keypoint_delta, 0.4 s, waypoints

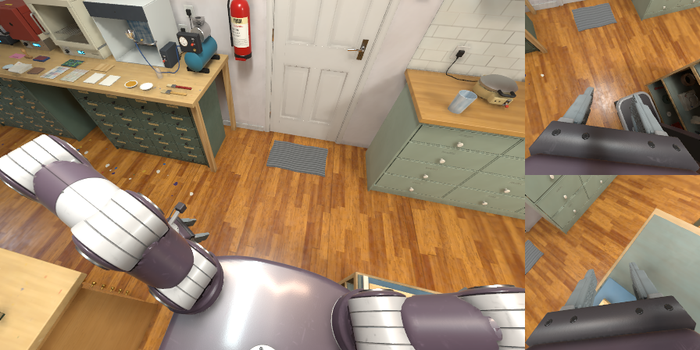R 700 801 68, 52 79 32, 52 0 -85, 60. L -231 717 283, 39 82 42, 73 1 -68, 66. Base. Camera 930, 0 81 59, 100 0 0

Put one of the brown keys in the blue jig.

R500500494502501499500501497 L500500500500500499501500500 B501500500
